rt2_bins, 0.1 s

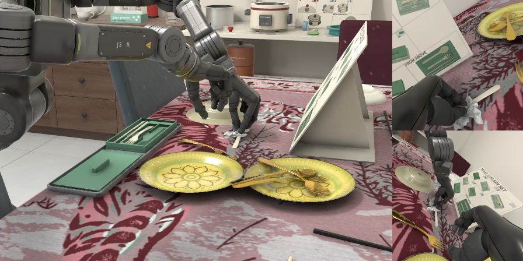R 475 -207 878, 17 18 -97, 66 71 25, 25, tips 15 27 124, 24 67 125, 6 67 125, -10 40 66, -21 39 59. L 553 -21 771, -9 -13 -99, -96 28 5, 0, tips 19 -40 125, 26 -51 126, 6 -43 123, -10 -42 56, -22 -42 51. Base. Camera 479 -1302 1197, -3 95 -32, 100 3 -1

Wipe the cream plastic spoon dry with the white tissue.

0 128 128 128 128 128 128 187 128 128 128 128 128 128 128 128 128 128 128 128 128 128 128 127 123 128 128 128 128 255 128 127 128 128 128 128 128 128 128 128 128 128 128 128 128 128 128 128
